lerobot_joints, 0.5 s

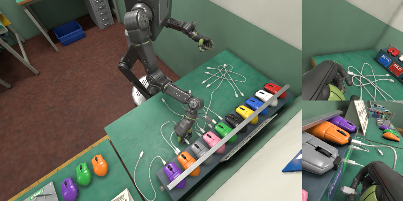R joints 22 15 18 78 -39 -88 107, 459 -566 29, 34 -31 -89, -56 -83 7, 2, tips 17 33 107, 19 55 110, 7 46 62, -10 44 55, -22 42 50. L joints -18 16 -24 128 -15 -40 95, 402 72 95, 50 -72 -47, -82 -57 0, 10, tips 17 -29 106, 17 -65 108, 6 -43 74, -10 -40 66, -21 -39 59. Torso joints 459. Base. Camera 408 -801 855, -24 42 -87, 91 41 -5
{"right_j1.pos": 21.6, "right_j2.pos": 14.9, "right_j3.pos": 18.2, "right_j4.pos": 78.3, "right_j5.pos": -39.2, "right_j6.pos": -87.6, "right_j7.pos": 106.8, "right_grip.pos": 2, "right_thumb_x.pos": 17.2, "right_thumb_y.pos": 33.3, "right_thumb_z.pos": 107.2, "right_index_x.pos": 18.9, "right_index_y.pos": 55.3, "right_index_z.pos": 109.7, "right_middle_x.pos": 6.5, "right_middle_y.pos": 45.6, "right_middle_z.pos": 61.8, "right_ring_x.pos": -10.0, "right_ring_y.pos": 43.5, "right_ring_z.pos": 55.1, "right_little_x.pos": -22.4, "right_little_y.pos": 41.8, "right_little_z.pos": 50.2, "left_j1.pos": -18.2, "left_j2.pos": 16.2, "left_j3.pos": -23.8, "left_j4.pos": 128.1, "left_j5.pos": -14.8, "left_j6.pos": -39.7, "left_j7.pos": 95.0, "left_grip.pos": 10, "left_thumb_x.pos": 17.5, "left_thumb_y.pos": -29.4, "left_thumb_z.pos": 106.4, "left_index_x.pos": 17.4, "left_index_y.pos": -64.9, "left_index_z.pos": 108.0, "left_middle_x.pos": 6.3, "left_middle_y.pos": -43.4, "left_middle_z.pos": 74.0, "left_ring_x.pos": -9.8, "left_ring_y.pos": -40.2, "left_ring_z.pos": 66.2, "left_little_x.pos": -21.4, "left_little_y.pos": -39.0, "left_little_z.pos": 59.4, "t1.pos": 459.3, "forward.pos": 0.0, "left.pos": 0.0, "turn_left.pos": 0.0}

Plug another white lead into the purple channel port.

{"right_j1.pos": 25.1, "right_j2.pos": 15.3, "right_j3.pos": 20.0, "right_j4.pos": 74.0, "right_j5.pos": -37.5, "right_j6.pos": -87.4, "right_j7.pos": 107.7, "right_grip.pos": 0, "right_thumb_x.pos": 18.6, "right_thumb_y.pos": 41.8, "right_thumb_z.pos": 103.0, "right_index_x.pos": 20.5, "right_index_y.pos": 45.0, "right_index_z.pos": 103.8, "right_middle_x.pos": 6.5, "right_middle_y.pos": 44.8, "right_middle_z.pos": 62.7, "right_ring_x.pos": -10.0, "right_ring_y.pos": 43.5, "right_ring_z.pos": 56.0, "right_little_x.pos": -21.4, "right_little_y.pos": 42.0, "right_little_z.pos": 51.1, "left_j1.pos": -18.2, "left_j2.pos": 16.2, "left_j3.pos": -23.8, "left_j4.pos": 128.1, "left_j5.pos": -14.8, "left_j6.pos": -39.7, "left_j7.pos": 94.9, "left_grip.pos": 10, "left_thumb_x.pos": 17.4, "left_thumb_y.pos": -28.6, "left_thumb_z.pos": 106.5, "left_index_x.pos": 17.5, "left_index_y.pos": -65.2, "left_index_z.pos": 107.8, "left_middle_x.pos": 6.3, "left_middle_y.pos": -43.6, "left_middle_z.pos": 74.0, "left_ring_x.pos": -9.8, "left_ring_y.pos": -40.2, "left_ring_z.pos": 65.9, "left_little_x.pos": -20.8, "left_little_y.pos": -39.3, "left_little_z.pos": 58.8, "t1.pos": 459.3, "forward.pos": 0.0, "left.pos": -0.1, "turn_left.pos": 0.0}
